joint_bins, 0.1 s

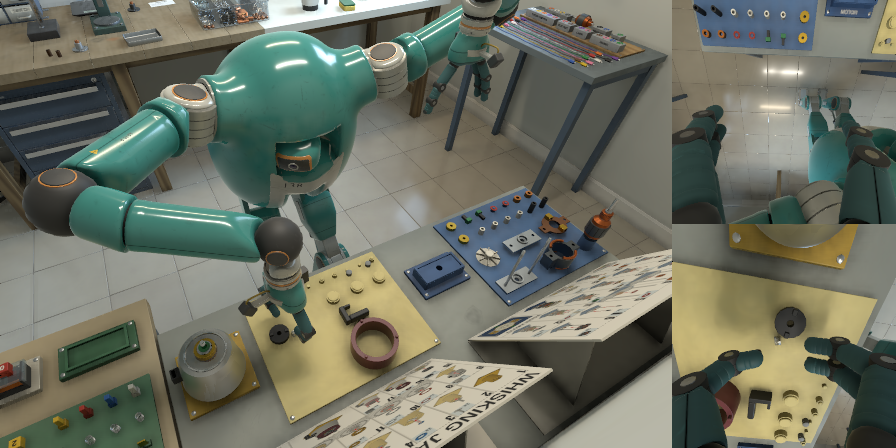R joints 112 72 -86 113 -85 78 52, 474 -193 40, 0 0 -100, -97 -23 0, 40, tips 0 -29 129, 12 28 131, -12 28 131. L joints 110 116 -38 135 -42 108 -31, 259 314 274, 0 0 -100, 0 -100 0, 126, tips 0 75 145, 12 -74 147, -12 -74 147. Torso joints 389. Base. Camera 849 -295 709, -61 32 -72, 46 89 1

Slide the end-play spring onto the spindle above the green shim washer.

129 129 126 129 128 127 129 87 128 126 129 128 132 130 128 131 130 128 128 128 128 128 127 128 255 128 128 128 128 128 128 128 128 128 129 128 128 128
